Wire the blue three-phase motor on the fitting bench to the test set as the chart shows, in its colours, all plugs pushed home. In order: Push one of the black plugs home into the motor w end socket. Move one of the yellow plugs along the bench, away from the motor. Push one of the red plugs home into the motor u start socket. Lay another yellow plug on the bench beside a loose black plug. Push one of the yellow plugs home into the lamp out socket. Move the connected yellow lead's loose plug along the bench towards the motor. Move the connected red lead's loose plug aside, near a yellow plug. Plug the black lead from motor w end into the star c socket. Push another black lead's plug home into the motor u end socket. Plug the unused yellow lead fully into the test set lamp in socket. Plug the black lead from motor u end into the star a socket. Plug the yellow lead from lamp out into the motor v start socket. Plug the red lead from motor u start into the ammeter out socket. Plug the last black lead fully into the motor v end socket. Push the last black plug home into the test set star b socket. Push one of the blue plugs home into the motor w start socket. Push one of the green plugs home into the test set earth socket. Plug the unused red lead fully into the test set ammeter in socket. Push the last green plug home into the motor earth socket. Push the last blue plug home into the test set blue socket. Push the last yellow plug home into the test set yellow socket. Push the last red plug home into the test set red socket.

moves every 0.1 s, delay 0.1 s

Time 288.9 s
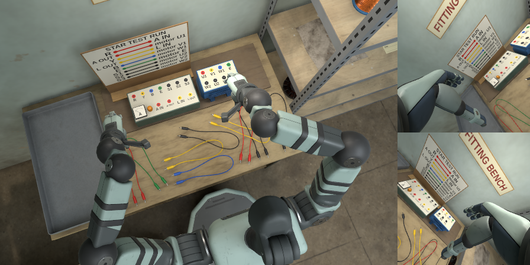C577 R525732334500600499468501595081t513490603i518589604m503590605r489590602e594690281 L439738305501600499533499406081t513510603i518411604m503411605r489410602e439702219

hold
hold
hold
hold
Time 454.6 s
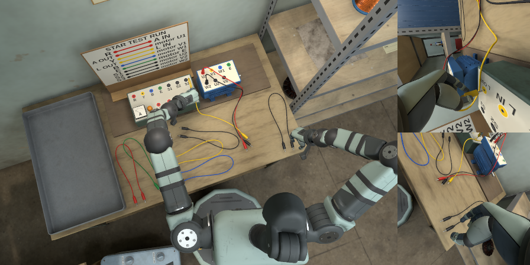C577 R603825313517594472446533578017t513519604i512560605m506536562r492534555e636712279 L488829372490572569402504481001t511470604i513450605m506462552r491463546e468740296

L501502499
L501502499
L500502499
hold
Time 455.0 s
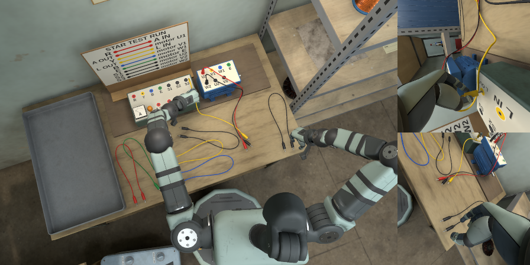C577 R603825313517594472446533578017t513519604i512560605m506536562r492534555e636712279 L489830372490572569402504481001t511470604i513450605m506462552r491463546e467741297

hold
hold
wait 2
L498501497503500496500
L497501496506500492500
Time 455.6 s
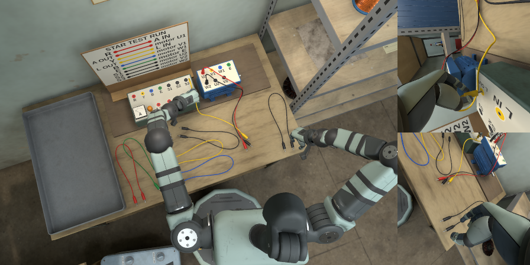C577 R603825313517594472446533578017t513519604i512560605m506536562r492534555e636712279 L489831372491572569402505481001t511470604i513450605m506462552r491463546e467742297

L496501497505500494500i502509497
Lt503490497i502511496
Lt503488496i502513495
Lt503486495i502515494
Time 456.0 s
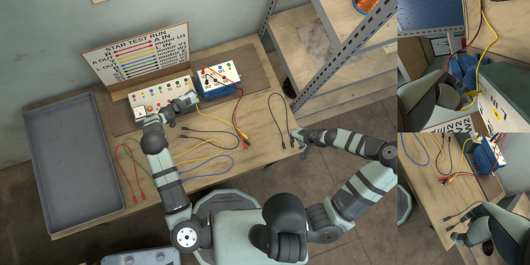C577 R603825313517594472446533578017t513519604i512560605m506536562r492534555e636712279 L488831372496568573403513482001t511470604i514451605m506462552r491463546e464746296

L500500499t503484494i503516493
Lt504482493i504518492
Li503517492
hold
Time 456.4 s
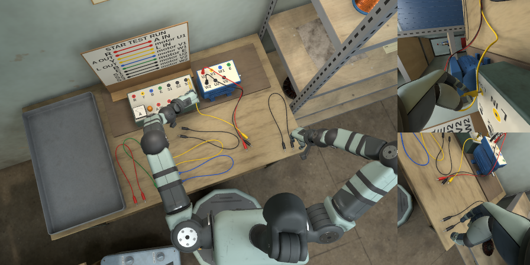C577 R603825313517594472446533578017t513519604i512560605m506536562r492534555e636712279 L488831372495568573402513482000t510470604i513451605m506462552r491463546e464746296

Li503517493
L499501498
L499503498
L498505498
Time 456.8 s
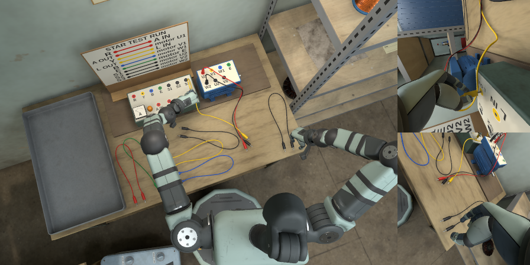C577 R603825313517594472446533578017t513519604i512560605m506536562r492534555e636712279 L488831372495568573402513482000t510469603i513451605m506462552r491463546e464746296

L498506498
L499504499
L500501500
hold
